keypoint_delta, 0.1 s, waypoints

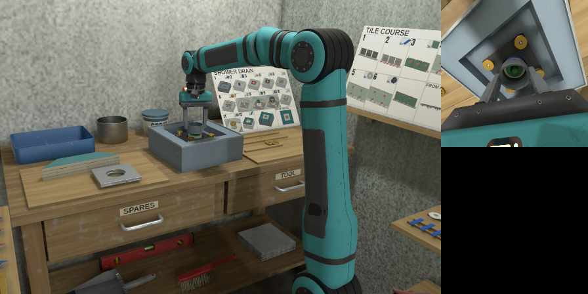R -78 401 1349, 0 100 0, -97 0 -25, 58. Camera 517, 1 34 94, 100 -3 0

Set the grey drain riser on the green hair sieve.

R499511499492500498509501503
